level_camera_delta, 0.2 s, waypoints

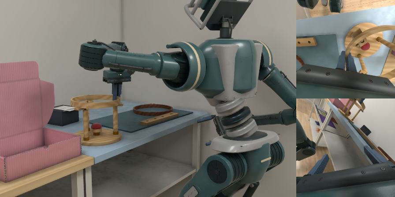R 265 474 1682, -96 19 -22, -28 -77 57, 110. L -136 277 1525, -6 99 8, -83 0 -56, 6. Base. Camera 1240, 0 18 98, 100 0 0

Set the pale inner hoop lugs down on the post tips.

R500500500 L500500501500500500524 B500500500
